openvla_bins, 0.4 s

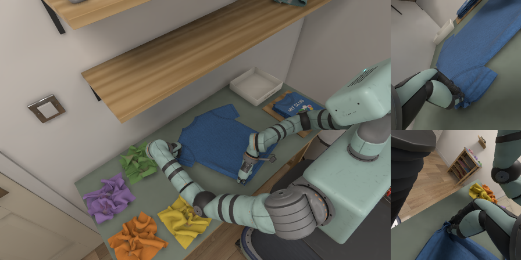R 210 226 979, 7 62 78, -65 63 -44, 0, tips 13 30 105, 18 40 105, 3 40 105. L -82 125 1081, 7 62 78, -50 70 -51, 0, tips 12 -33 103, 17 -35 103, 4 -39 106. Base. Camera 1720, -7 -62 -78

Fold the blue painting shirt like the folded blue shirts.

129 121 122 128 128 128 0 128 128 128 128 128 128 128 128 128 130 120 121 128 128 128 0 128 128 128 128 128 128 128 128 128 128 128 128
